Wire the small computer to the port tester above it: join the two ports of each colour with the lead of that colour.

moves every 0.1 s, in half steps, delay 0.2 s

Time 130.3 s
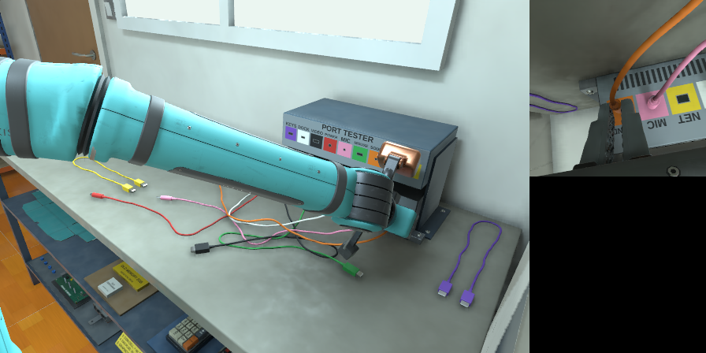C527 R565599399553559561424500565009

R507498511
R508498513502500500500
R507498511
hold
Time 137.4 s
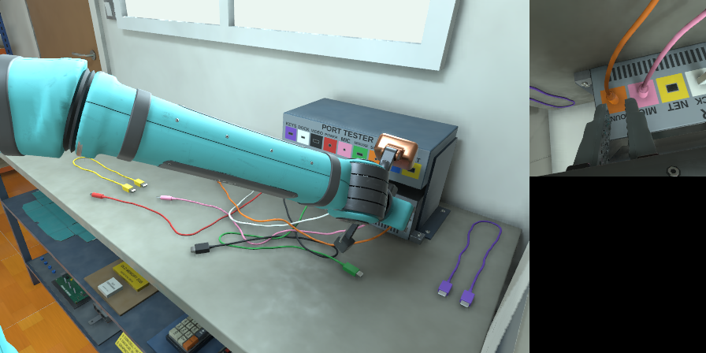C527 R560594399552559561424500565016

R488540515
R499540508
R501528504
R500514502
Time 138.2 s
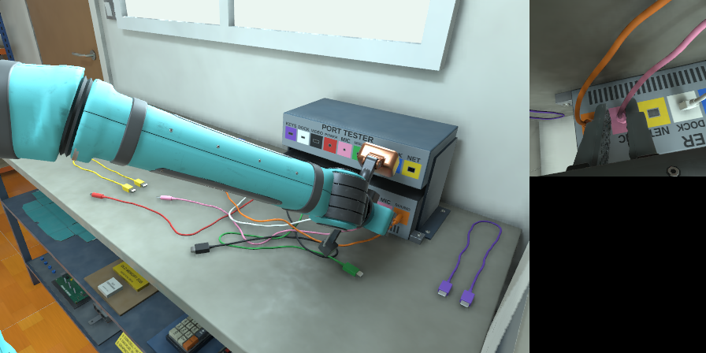C527 R557602404552559561424500565016

hold
hold
hold
hold
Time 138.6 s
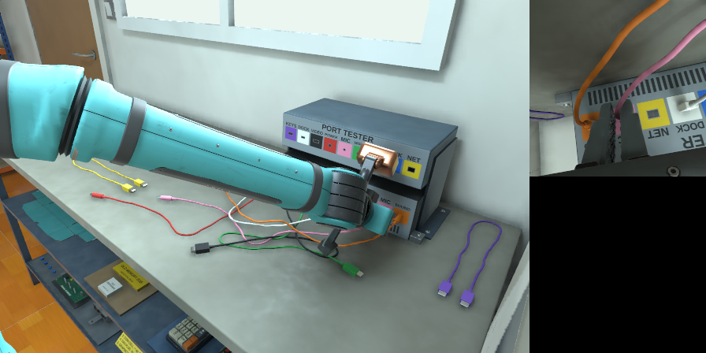C527 R557602404552559561424500565007

R501498504
R507498509
R509498511
R509498511
R512496516
R517498522
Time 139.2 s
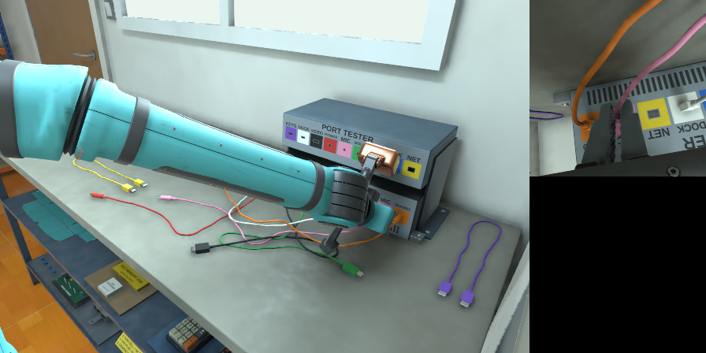C527 R558602405552560561424500565007

R518498520
R518498520
hold
hold
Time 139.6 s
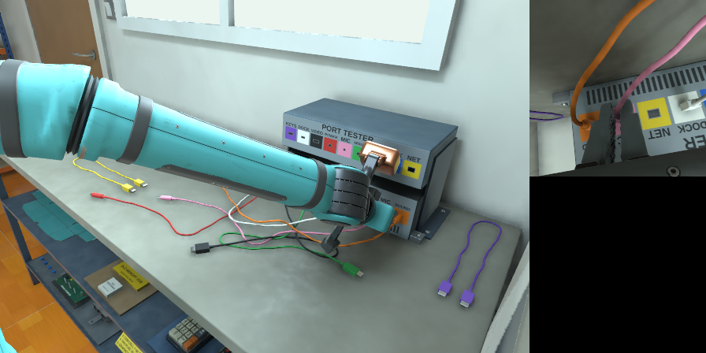C527 R558602405552560561424500565007

R509498511
R503498504
R498498500
R496498498
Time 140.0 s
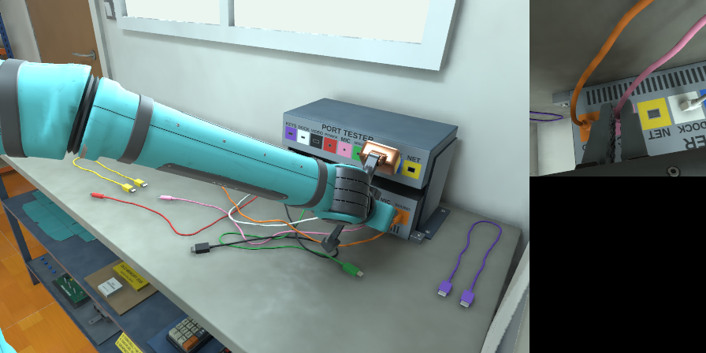C527 R558602405552561560424500565007

hold
hold
hold
R498496500502500500512
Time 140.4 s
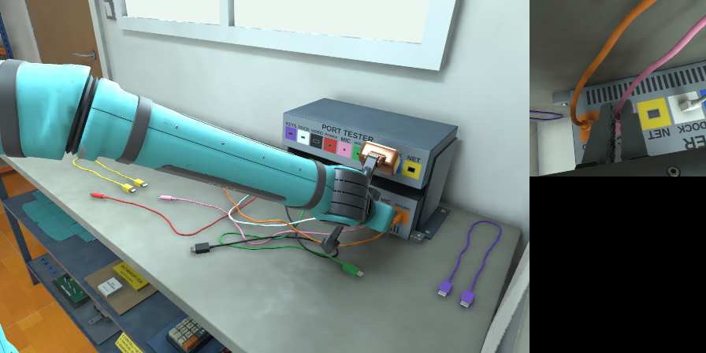C527 R558602405552560561424500565007

hold
hold
hold
R488484497
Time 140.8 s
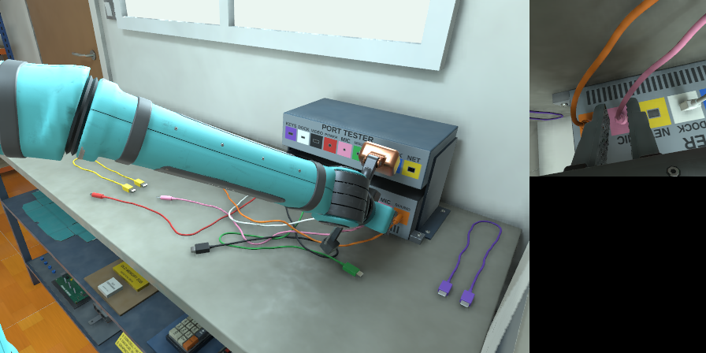C527 R558602405552559561424500565019

R473460493498500500500
R447438501496500503500
R416424524491500507500
R395428553487500510508
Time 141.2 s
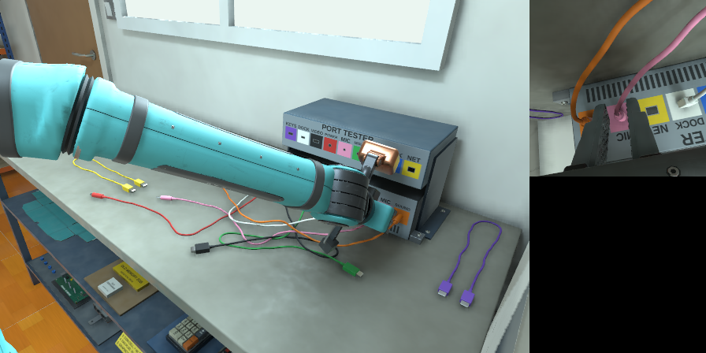C527 R556599404552560561424500565019

R381440582484502512500
R379458600484502514500
R379470610486504514500
R383478614486508512500
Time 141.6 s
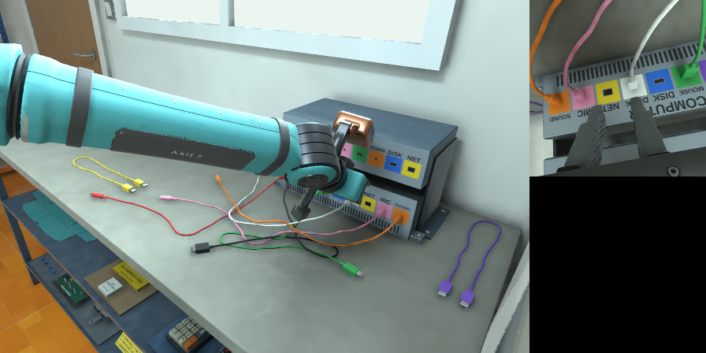C527 R539588413549567556424500565027

R384482619489512511500
R386488621491516509500
R388492623495518507500
R392494626498522504500
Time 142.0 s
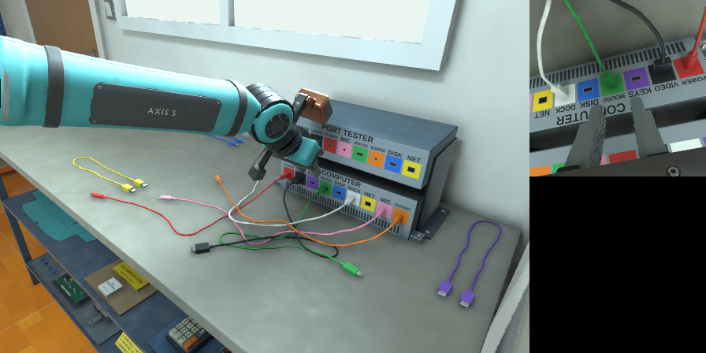C527 R520585432546574548428501569027

R395498628500526502500
R401502629500534502500
R409504632500540502500
R416506637500548504500
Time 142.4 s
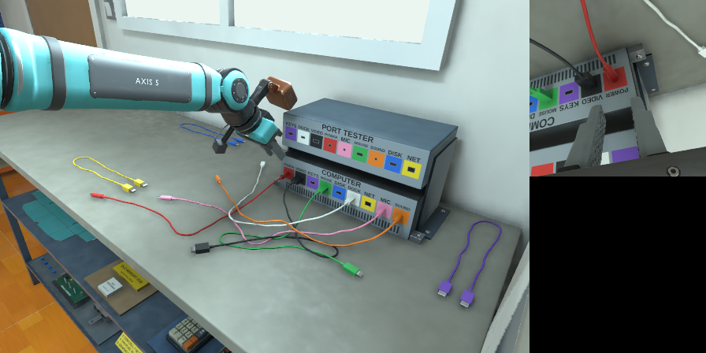C527 R502585453550577540437501578027

R424508640500554504500
R430510642500560504500
R438512643499566506500
R444514644501572506500
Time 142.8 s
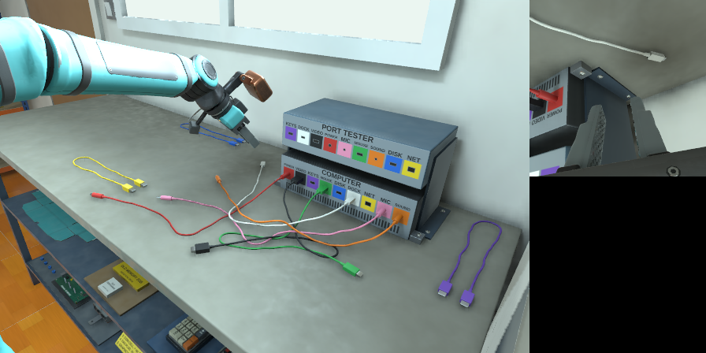C527 R488586475558578524461501592027

R450516643501574508500
R454516641501576508500
R459518638501576508500
R463522634501576508500
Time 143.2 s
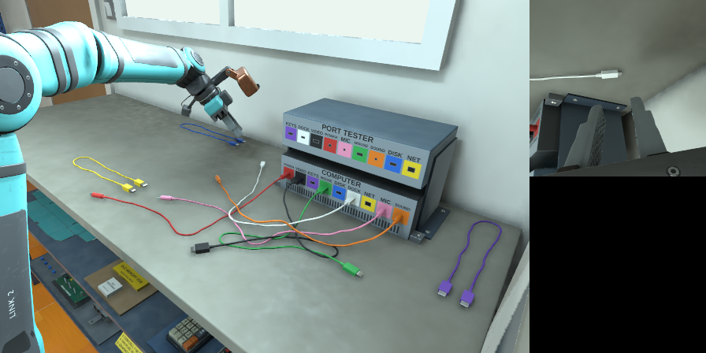C527 R479589499560580500500500600027

R464526630503574508500
R467530623503570508500
R471536601503558506500
R480540576503544506500
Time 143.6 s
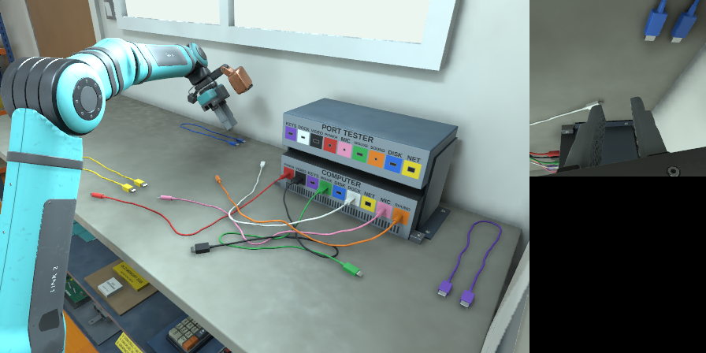C527 R472592522551583477542500591027

R491530543501526504500
hold
hold
hold
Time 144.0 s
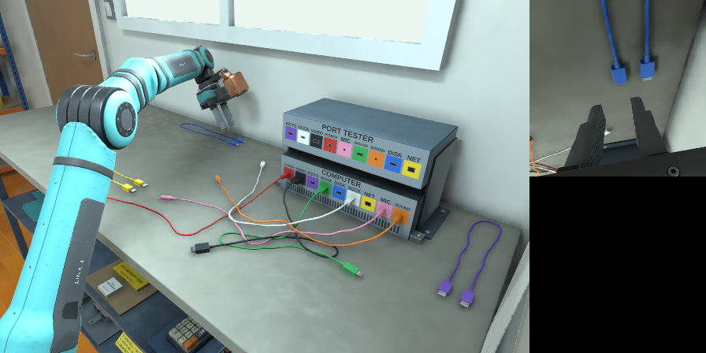C527 R468599535541585467563500578027

R500498498
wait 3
R503496494
hold
hold
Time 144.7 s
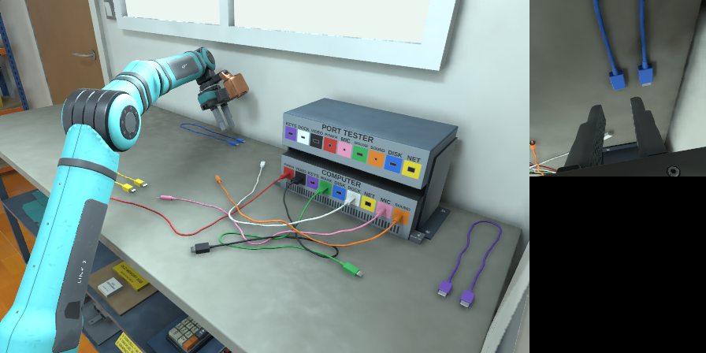C527 R468599535541585466563500578027

hold
hold
R505504495492500487500
R509510493481500475500
R513520492470500464500
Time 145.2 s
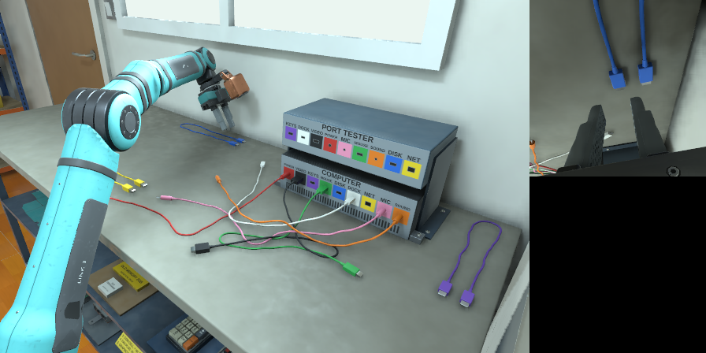C527 R469599535542584466563500578027

R515526490465500459500
R513534490468500462500
R509542493477500471500
R507542495486500482500
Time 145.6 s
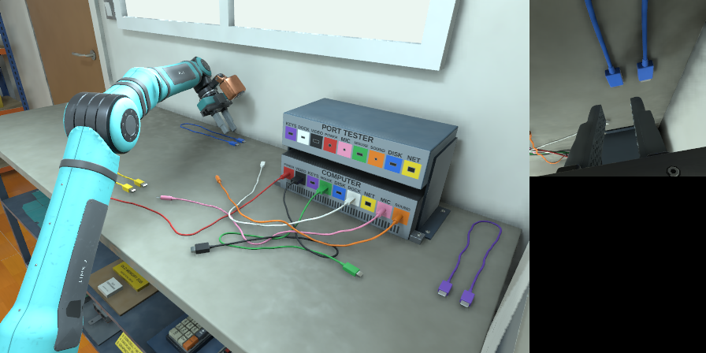C527 R471603534556569454563500578027

R505538495
R502524496
R500512496500500500473
hold
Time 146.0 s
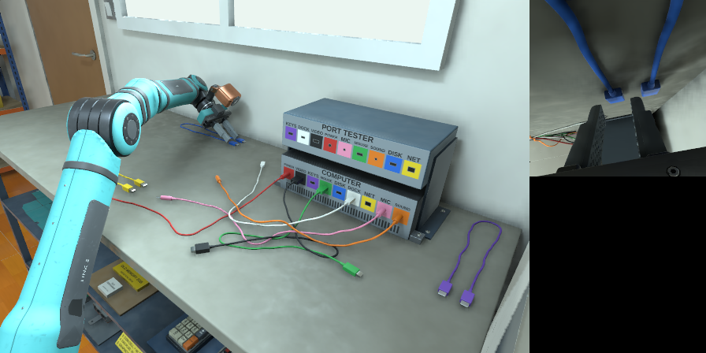C527 R472610533563559449563500577027

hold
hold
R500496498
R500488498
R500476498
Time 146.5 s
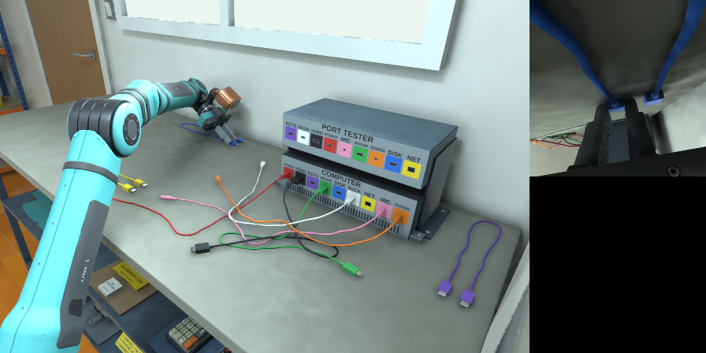C527 R472611533563559449563500578016

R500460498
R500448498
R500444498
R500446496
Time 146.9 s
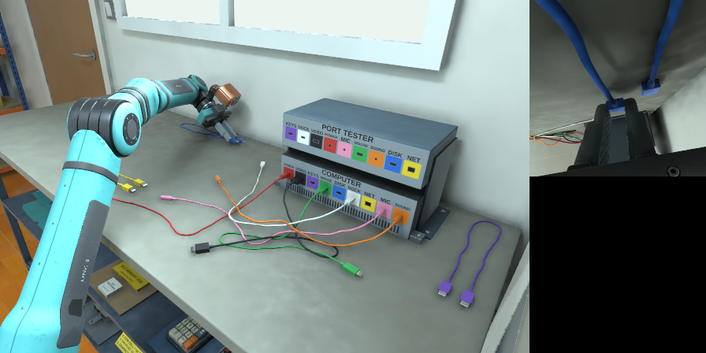C527 R472606533563559449563500578016

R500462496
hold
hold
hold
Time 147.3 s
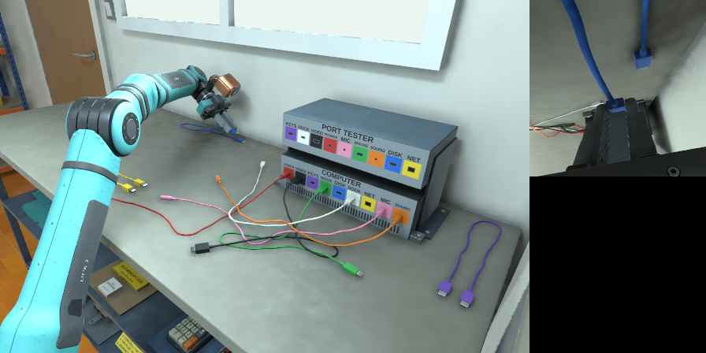C527 R472600533563559449563500578016

hold
R503476478503492504500
R507456459507482511500
R513440431514468518500
R515440413517460524500
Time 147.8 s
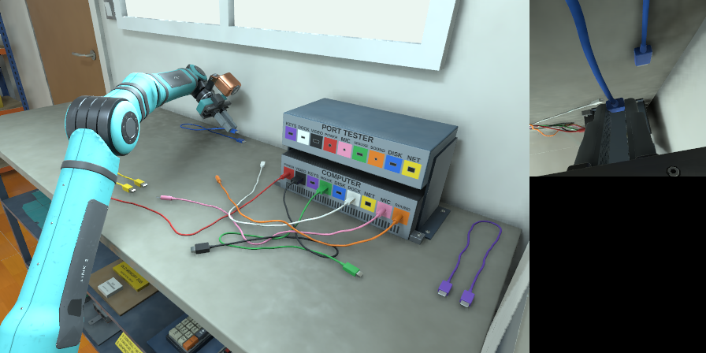C527 R472597531563560452560501580016

R518448402517452528500
R520452392516448532500
R521452384516444536500
R524452370513440538500
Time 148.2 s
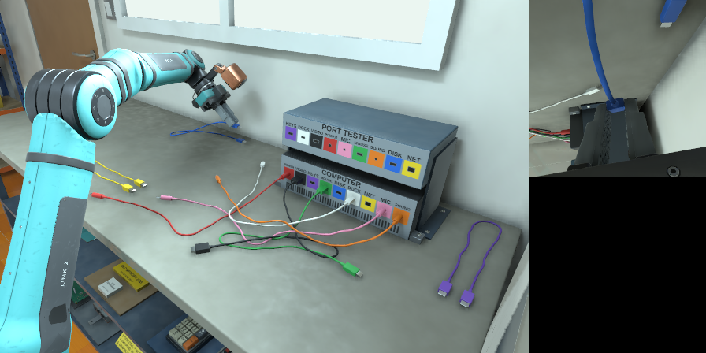C527 R475589516563573473538501592016

R529452363509436537500
R536456355504436531500
R542460354503436525500
R547466353500440516500
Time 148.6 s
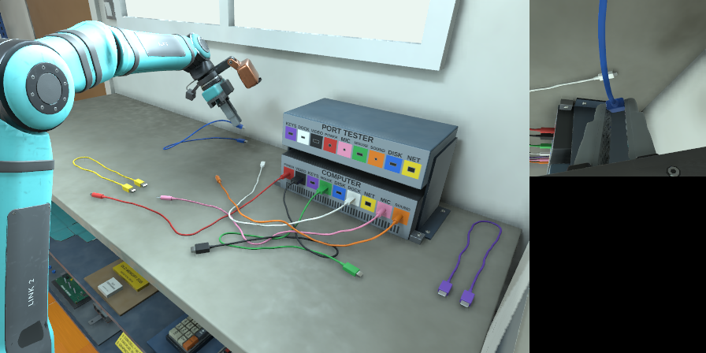C527 R481581492549587500499501600016

R553468351501442508500
R557474352500444500500
R561476350503446494500
R567482353505450489500
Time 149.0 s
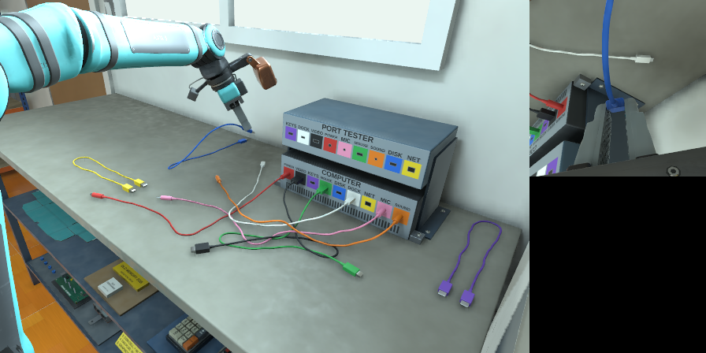C527 R489576471542589514470500595016

R571486354508452485500
R574492358510454481500
R576498360513456479500
R579506369515460478500
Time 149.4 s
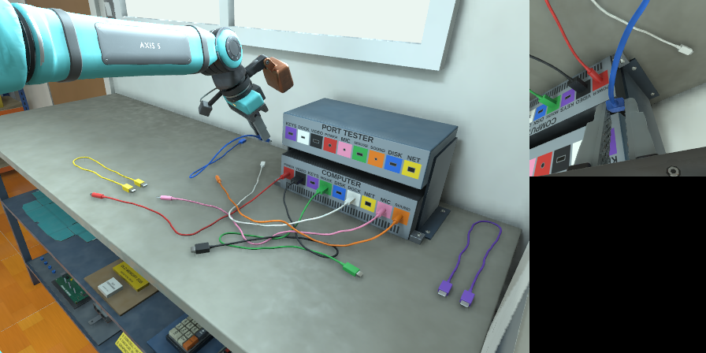C527 R501574447542586530444499583016

R582518379517466478500
R585536398519472476500
R591556417521478476500
R594574443523488475500
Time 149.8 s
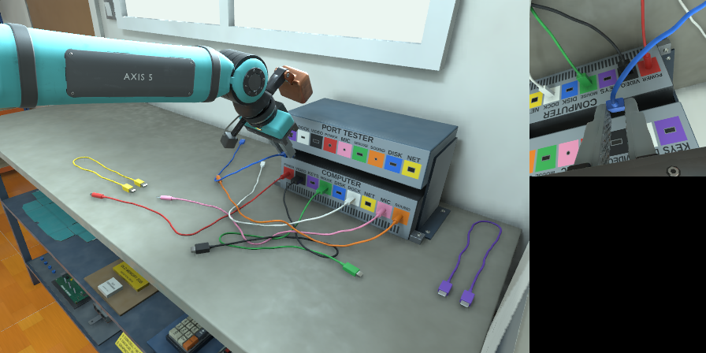C527 R515577427544577547428499569016

R591586465523496477500
R580584488518500482500
R568574502512502485500
R551556514507502491500
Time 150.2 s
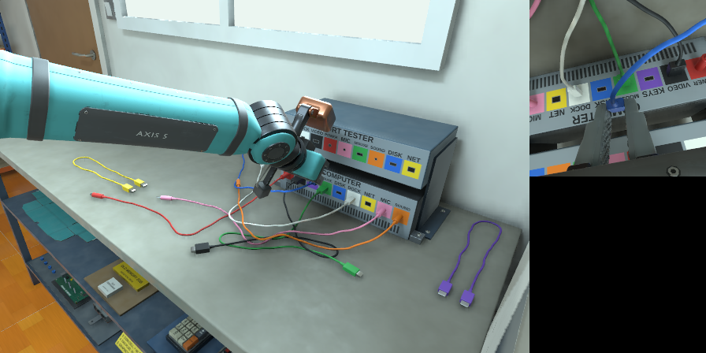C527 R530591420549564559424499565016

R534540516
R519520512
hold
hold
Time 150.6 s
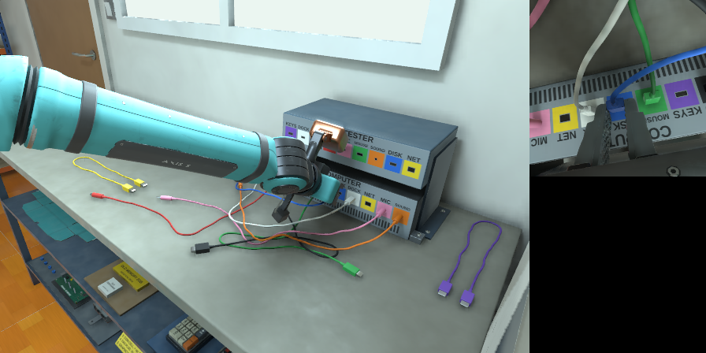C527 R537599423552560560424500565016

hold
hold
hold
hold
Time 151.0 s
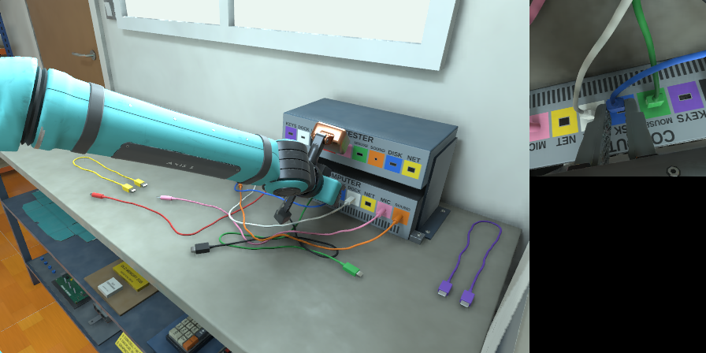C527 R537599423552560560424500565016

R496498501
hold
hold
hold
